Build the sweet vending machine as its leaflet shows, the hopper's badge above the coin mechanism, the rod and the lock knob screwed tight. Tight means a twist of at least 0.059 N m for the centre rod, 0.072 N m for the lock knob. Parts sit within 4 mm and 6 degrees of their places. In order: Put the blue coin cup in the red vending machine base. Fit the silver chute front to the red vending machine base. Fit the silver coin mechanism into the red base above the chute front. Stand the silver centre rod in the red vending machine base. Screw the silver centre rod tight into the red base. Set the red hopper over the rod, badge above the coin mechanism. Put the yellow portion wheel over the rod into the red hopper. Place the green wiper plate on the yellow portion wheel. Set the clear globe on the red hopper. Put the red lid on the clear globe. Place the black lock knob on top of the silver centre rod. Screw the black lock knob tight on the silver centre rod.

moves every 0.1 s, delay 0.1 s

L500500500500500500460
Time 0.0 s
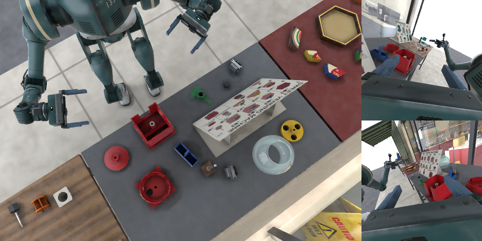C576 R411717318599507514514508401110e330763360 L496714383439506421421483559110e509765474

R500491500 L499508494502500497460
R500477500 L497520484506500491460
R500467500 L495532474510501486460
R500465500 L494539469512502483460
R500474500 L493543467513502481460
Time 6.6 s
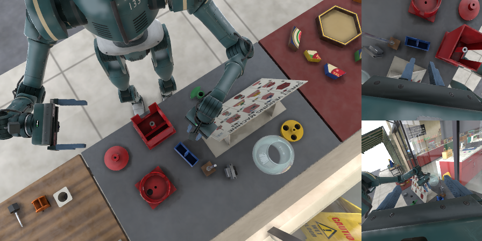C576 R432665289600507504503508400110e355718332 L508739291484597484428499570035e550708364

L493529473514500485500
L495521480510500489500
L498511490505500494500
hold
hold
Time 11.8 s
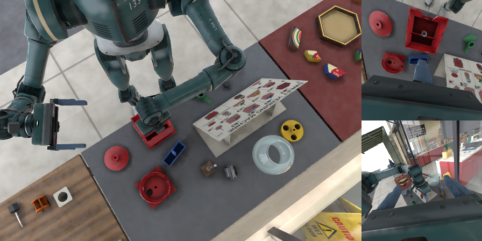C576 R432665289600507504503508400110e355718332 L474724300501600498581500558000e537677342

R477481514 L515521481501493500500
R468474520 L520529474500491500500
R465471522 L522533471500490500500
R470474520 L524535469500489500500
R478481514 L524534470500489500500
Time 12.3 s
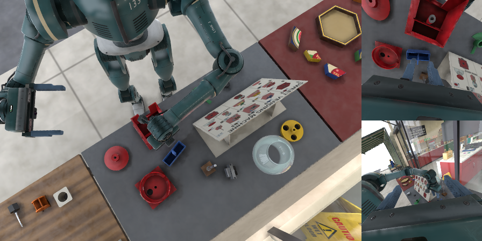C576 R417653299600507503503508400110e346713333 L484739286501600500571499571035e535683342

R489490507 L520528475500491500500
L514520482499493500500
R500499501 L507510490
hold
L500500499
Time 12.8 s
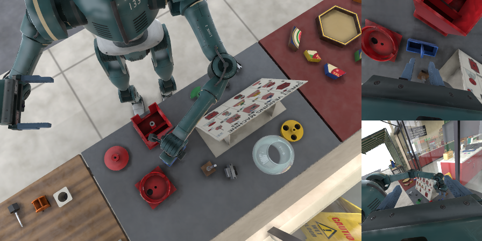C576 R414650301600507504503508400110e344711334 L490748278500600500563500578035e532686341

hold
hold
L496511502
L493522504500500501500
L494525504
L497520502
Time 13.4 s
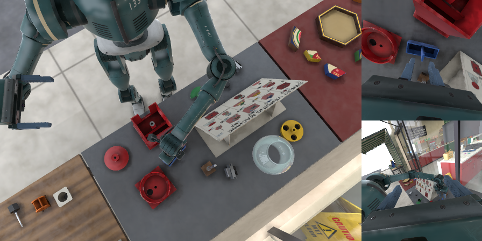C576 R414650301600507504503508400110e344711334 L489754279500600500563500578035e531690341

L499518501
L500518501
L500511500
hold
L500500500
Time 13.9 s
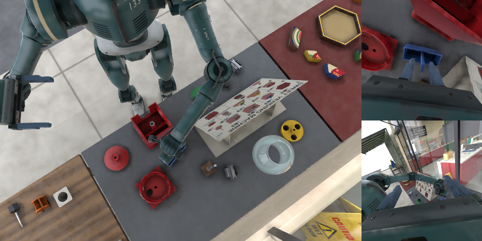C576 R414650301600507504503509400110e344711334 L488762279500600500563500578035e529693341

L500500500500500500465
hold
L500500500
hold
hold
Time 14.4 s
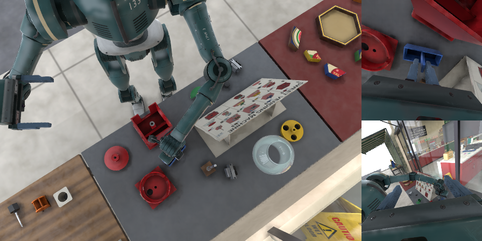C576 R414650301600507504503508400110e344711334 L488762279500600500563500578009e529693341

hold
L500498500
L500490500
L500481500
R500500500 L500476500
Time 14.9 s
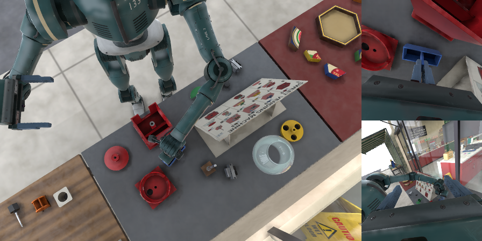C576 R414650301600507504503509400110e344711334 L488758279499600500563501578005e530691341

L500478500
L500487500
hold
L500499500
hold
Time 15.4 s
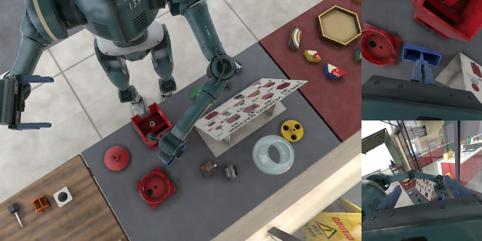C576 R414650300600507504503509400110e344711334 L488752280500600500563500578005e531688341

L499497500
L497484503500502500500
L495468507500505500500
L492455512501507500500
L488451517501507499500
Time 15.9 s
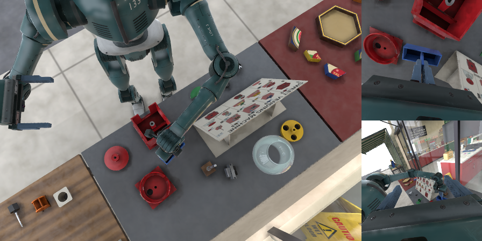C576 R414650301600507504503508400110e344711334 L486740282500600500568500574005e534683341

L484449521501508499500
L482452524500509500500
L479463529500509500500
L477479531501508500500
L483500524501507500500
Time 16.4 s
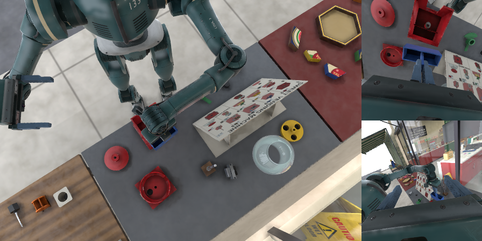C576 R414650301600507504503508400110e344711334 L477719296501600499578500562005e536674341

L491516513501505500500
L497516505
L499507501
hold
hold
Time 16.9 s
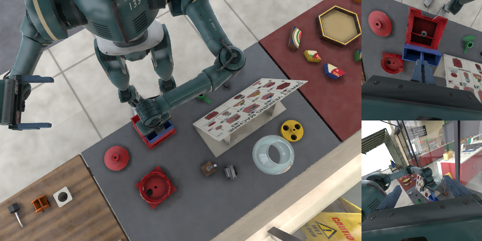C576 R414650301600507504503508400110e344711334 L474724300501600500581499559005e536676341

L493506506500501500500
L487512512
L487514512500501500500
L493513507
L498515503
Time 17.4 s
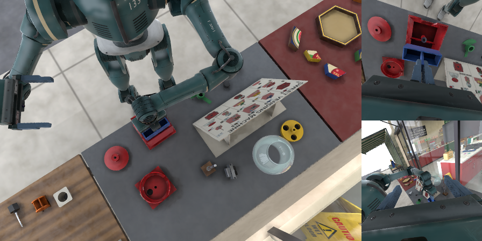C576 R414650301600507504503508400110e344711334 L470729304501600500582499558005e535679341

L500517501
L501522499
L501527499
L501530499
L501529499
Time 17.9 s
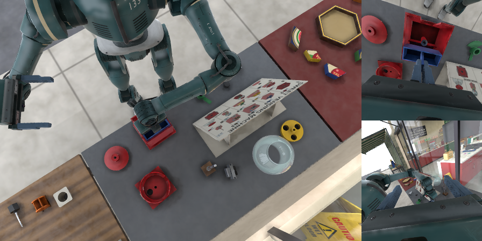C576 R414650300600507504503508400110e344711334 L470741303501600500581499558005e534685342

L501523500499501500500
L500515500
L500511500
L500510501
L500506501
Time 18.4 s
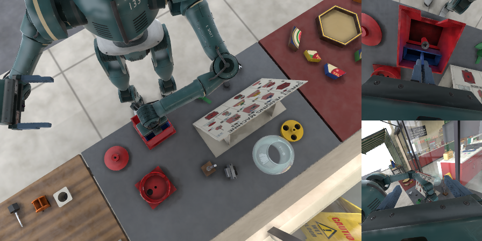C576 R414650300600507504503508400110e344711334 L470750303501600500582500557005e534689343

hold
hold
L500512500
L499522501
L499523501
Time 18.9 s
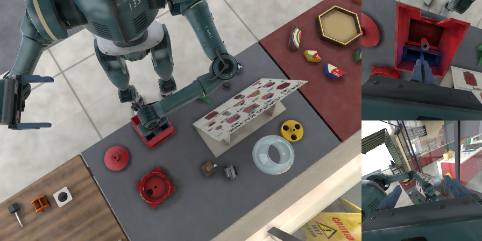C576 R414650300600507504503509400110e344711334 L470757303501600499582499558005e533692343

L499514501
L500506501
L500504501
hold
hold
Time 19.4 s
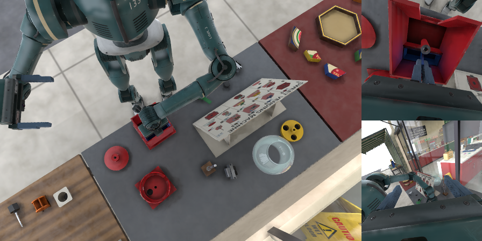C576 R414650301600507504503508400110e344711334 L470758303500600499582500558005e533693343

L499502501
L499501501501500500516
hold
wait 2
L500497500
L500485500
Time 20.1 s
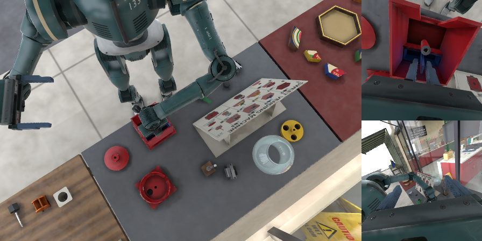C576 R414650301600507504503508400110e344711334 L470759304500600500582500558021e533693343

L500472499
L500465499
L503466501500499500519
L513472511
L527482523500499500500
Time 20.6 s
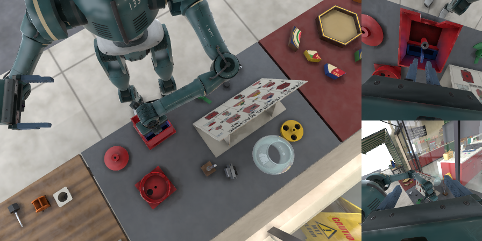C576 R414650300600507504503508400110e344711334 L471744304500600499581500558029e537686343

L539493534501498500500e541500528
L546501539
L550508543501498500500
L550511543501498500500
L550512544501498500500
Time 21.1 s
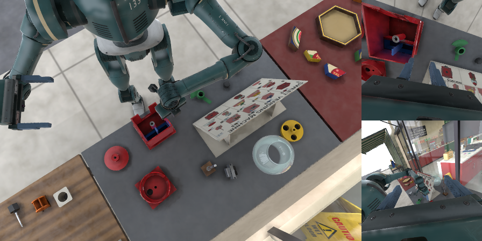C576 R414650300600507504503508400110e344711334 L493743323500600499580500560040e560686364

L549513544501498500500
L549514543
L549514543501498500500
L549514543
L549514542500498500500
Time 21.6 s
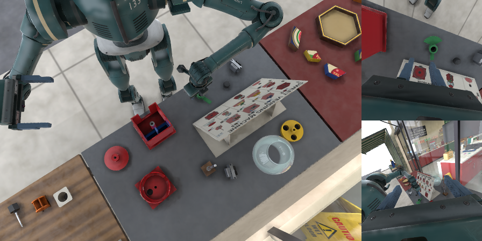C576 R414650300600507504503509400110e344711334 L519750345500600500578500563040e575681398

L549514542500498500500
L549515543501498500500
L549514543501498500500
L550514542500498500500
L549513543500498500500
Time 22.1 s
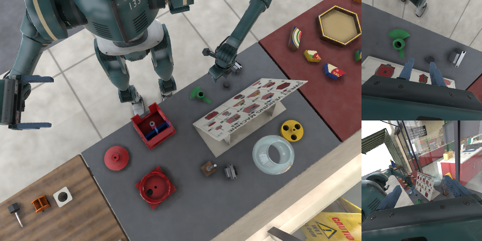C576 R414650300600507504503508400110e344711334 L545758367500600500575500566040e574669431

L547512541500498500500e485480538
L539509534501498500500
L529506525
L515504514
L505501504
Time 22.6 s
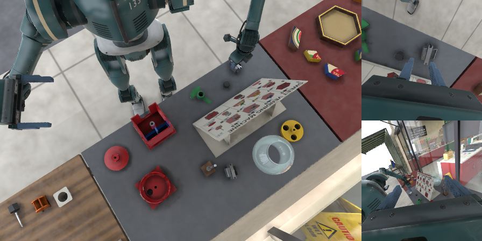C576 R414650301600507504503508400110e344711334 L565763385500600500574500568040e568661444

hold
hold
L497510502500499500500
L495520504500498500500
L497523504
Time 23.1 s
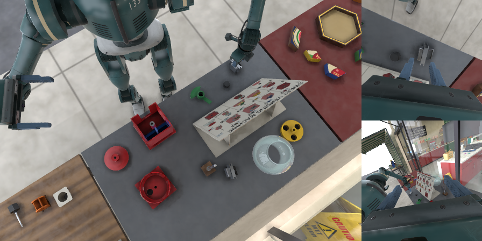C576 R414650301600507504503508400110e344711334 L565767386500600500573500569040e570662442

L499519502
L499517502
L499515500
L500509500
hold
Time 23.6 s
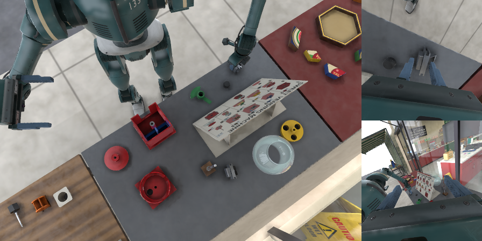C576 R414650300600507504503508400110e344711334 L564775386500600500572500569040e572665437

L500500500
L500500500500500500460
hold
hold
hold
hold
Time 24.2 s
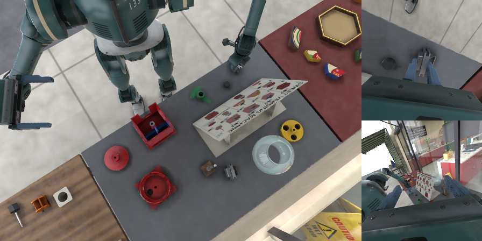C576 R414650301600507504503508400110e344711334 L565775386500600500572500569024e572665437

hold
L500498500
L500491500
L500484500
L500480500
L500480499
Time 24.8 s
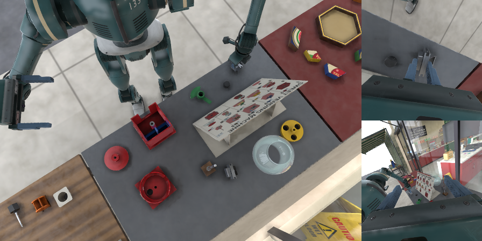C576 R414650301600507504503508400110e344711334 L564769386500600500572500569024e570663440

L500487499
hold
L500500500
hold
L497499499499499500500
L485496491499494499500
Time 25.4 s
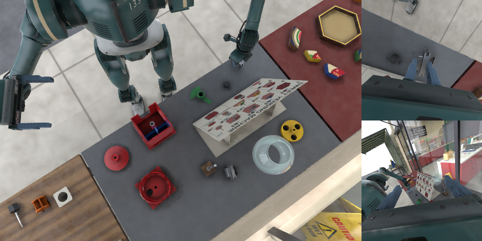C576 R414650301600507504503508400110e344711334 L564766386500600500572500569024e569661442

L471491482500489499500
L459486474500485500500
L452483470500482500500
L450482470500482500500
L449480469500481500500
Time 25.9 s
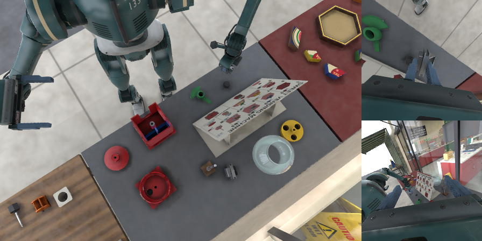C576 R414650301600507504503508400110e344711334 L546760375500600500554500584024e574668432

L450479470500481500500
L449479470500481500500
L450479470499481500500e502520437
L450479469499480500500
L451479469500480500500
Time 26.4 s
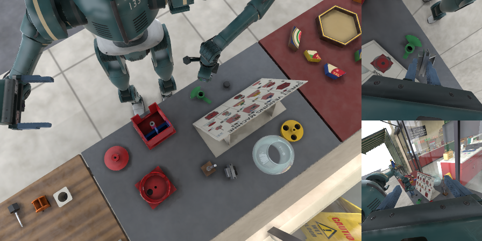C576 R414650301600507504503508400110e344711334 L517748358501600500519500598024e576680402

L449480470500480501500
L449481470500481500500
L449481469499481500500e468506432
L449482469499481500500e462501437
L448483469499481500500
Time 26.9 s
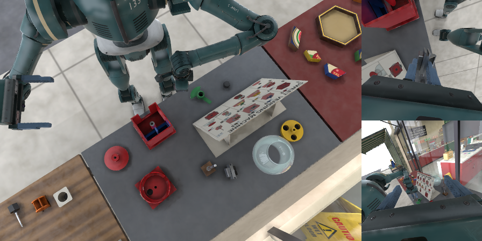C576 R414650300600507504503509400110e344711334 L493739344500600500488500599024e561685365

L447485469500481500500
L448490469500481500500
L448498469499481501500
L451506471498482501500
L464515479499485500500
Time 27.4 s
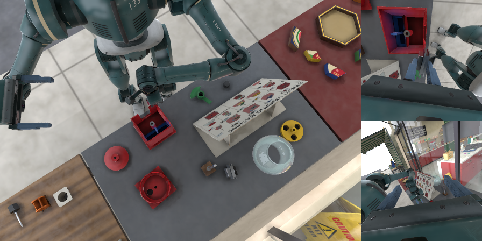C576 R414650300600507504503509400110e344711334 L465734328500600501455499589024e536687343

L478520487499489500500
L491515494
hold
hold
hold
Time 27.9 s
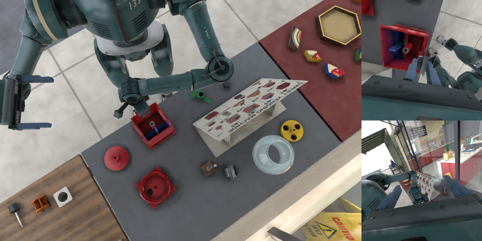C576 R414650301600507504503508400110e344711334 L457740323500600500443500582024e530690341

L502504500500499500500
L504508501
L503509501
L501507501
L500505500
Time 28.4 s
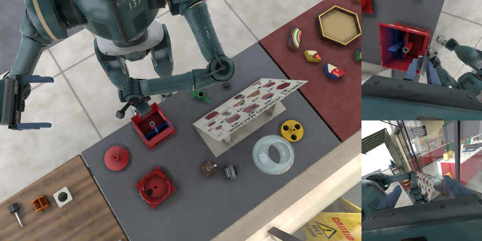C576 R414650301600507504503508400110e344711334 L458743323500600500443500582024e531691342

L500505500
hold
hold
hold
L501513501
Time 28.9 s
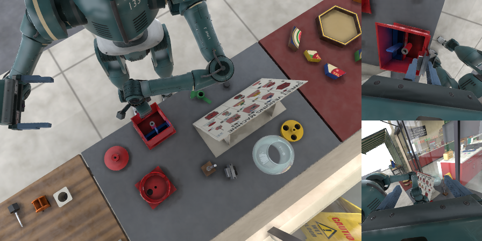C576 R414650300600507504503509400110e344711334 L457744323499600500443500582024e531692342

L501526501
L501532501
L501532501
L501533501
L501532501
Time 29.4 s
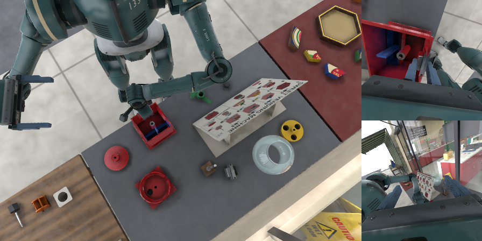C576 R414650300600507504503508400110e344711334 L457760323499600500442500582024e530699344

L501527501
L501521502
L501515502
L501511502
L501506502
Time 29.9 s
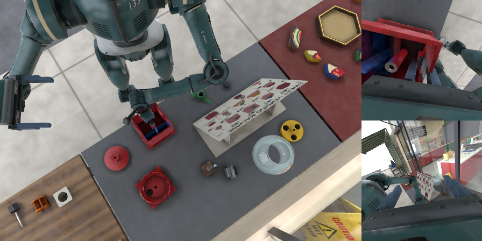C576 R414650300600507504503508400110e344711334 L457770323499600499442500582024e529703346

hold
hold
L501502501
L501501501501501499515
L501501501501501499508
hold
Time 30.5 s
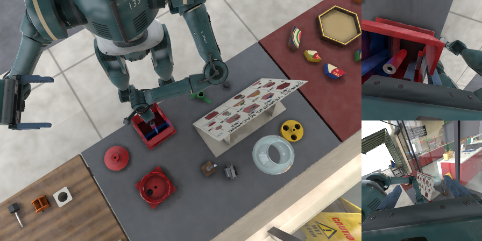C576 R414650301600507504503508400110e344711334 L457770323499600500443500582032e529703346

hold
L500497500
L500485500
L500472500
L500465500500499500500
L500464500
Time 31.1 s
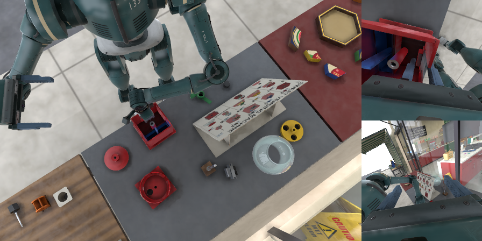C576 R414650301600507504503508400110e344711334 L457762323500600500443500582032e530699344

L500465499
L501465499500501500503
L510467499500505500500
L522470500501510500500
L538478500501515500500
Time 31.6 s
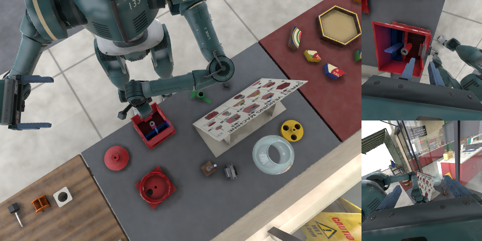C576 R414650300600507504503508400110e344711334 L460744323500600500447500585035e535690343

L550485499501518500500
L556492499501518500500
L558495499500518500500
L558497499500518500500
L556497500500518499500
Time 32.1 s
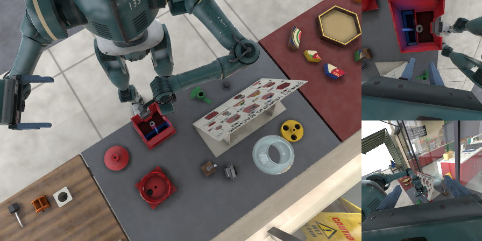C576 R414650300600507504503508400110e344711334 L491737323499600500479500598035e557684359

L546496500501515499500
L533496500501511500500
L517498500500506500500
L506499500
hold
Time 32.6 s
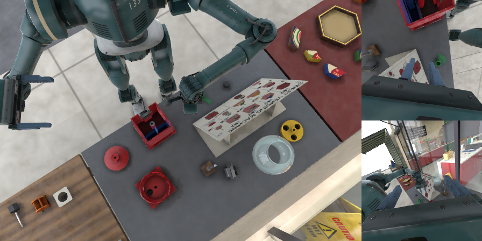C576 R414650301600507504503508400110e344711334 L505736323499600500496500600035e565681369

hold
B500500499
B500502492
B500506479
B501510464
B501514450
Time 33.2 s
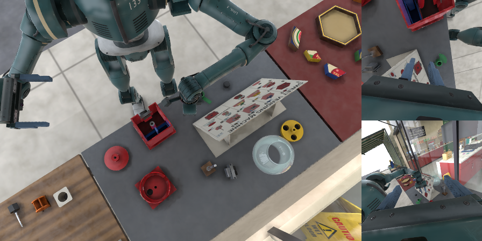C576 R411650302600507500499509400110e342711340 L503736320500600500500500600035e565681363

B502518439
B502520431
B503521427
B503521426
B503520428
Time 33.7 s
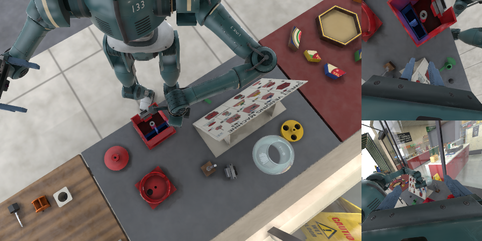C576 R397650313597507476476508403110e339711367 L491736309500600500523500597035e560681334

B502518434
B502515445
B501512457
B501508471
B500504486
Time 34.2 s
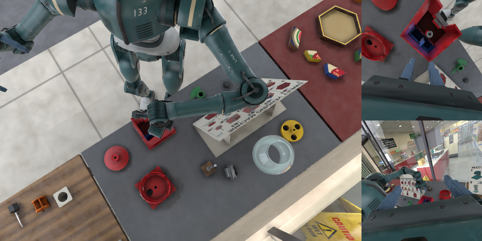C576 R386650324590507457456508411110e340711387 L477736301500600500543500590035e551681314

hold
hold
L499489485498503501500 B500500500
L500478468496507501500
L505475453493510502500
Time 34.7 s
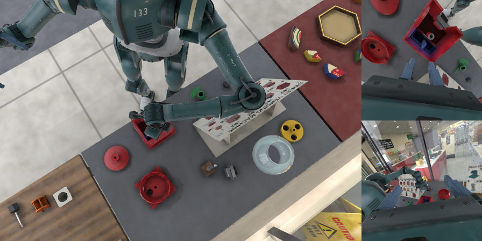C576 R385650325589507455455508411110e340711388 L476733297499600498547502588035e551679313

L513478445490511502500
L522481441487511501500
L530484442486511500500
L537488446487511498500
L543491451488511496500
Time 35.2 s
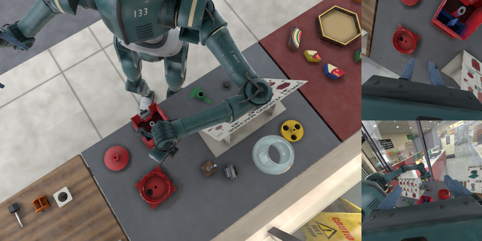C576 R385650325589507455455508411110e340711388 L486722268495598479563520575035e556675316

L549495455490511495500
L552498460493511494500
L555502467496510492500
L558506472499510491500
L559512479503510492500
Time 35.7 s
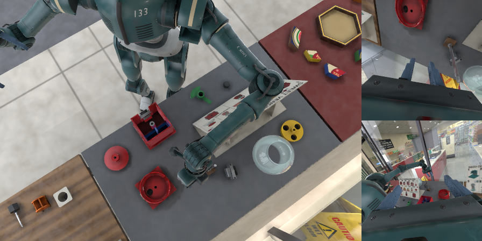C576 R385650325589507455455508411110e340711388 L516722245501594467580520557035e564674321

L560516485507510493500
L560523494510511494500
L557529502512511496500
L550536512513511498500
L542542521513511499500
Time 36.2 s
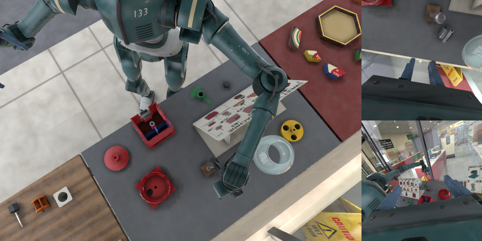C576 R385650325589507455455508411110e340711388 L544733242504598481590505544035e566677324

L527547528512511501500
L514550531511511502500e505510507
L504543525508509501500
L500533517505507501500
L498518508
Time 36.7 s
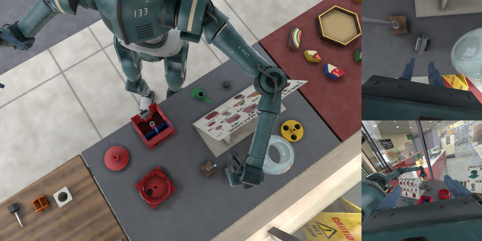C576 R385650325589507455455508411110e340711388 L553758256500600500597500526035e568682327

hold
hold
hold
hold
L496508504
L493515508500499500500
